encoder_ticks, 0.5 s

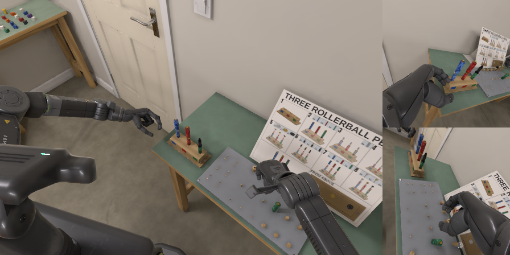R joints 122 93 -120 126 79 -51 14, 399 -349 120, 2 1 -100, 92 38 2, 30, tips 15 24 124, 23 69 125, 6 70 126, -10 40 66, -22 39 59. L joints 108 35 -143 82 36 35 121, 535 90 82, -34 -75 -57, -91 42 -1, 29, tips 15 -25 125, 24 -69 126, 6 -69 126, -10 -40 66, -21 -39 59. Torso joints 244. Base. Camera 17 -259 868, 57 21 -79, 29 -96 -5
3434,3106,686,3476,2946,1466,2203,30,15,24,124,23,69,125,6,70,126,-10,40,66,-22,39,59,3274,2442,421,2980,2453,2443,3423,29,15,-25,125,24,-69,126,6,-69,126,-10,-40,66,-21,-39,59,244,0,0,2048

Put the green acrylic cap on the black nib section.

3421,3216,630,3413,2996,1505,1992,31,15,24,124,24,70,125,6,70,125,-10,40,66,-21,39,59,3276,2442,420,2982,2453,2442,3424,30,15,-25,125,23,-69,126,6,-69,126,-10,-41,66,-21,-40,59,244,0,0,2048
